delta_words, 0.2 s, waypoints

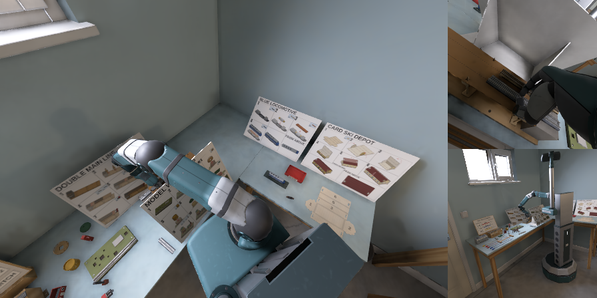R -355 775 371, 10 99 12, 78 0 -63, 1, tips 18 33 107, 19 55 109, 7 45 63. Base. Camera 858, 0 78 62, 100 0 0

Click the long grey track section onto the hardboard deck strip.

R left 1 down 1 near 2 close 1t500503497i501494497m500500500 B500500500
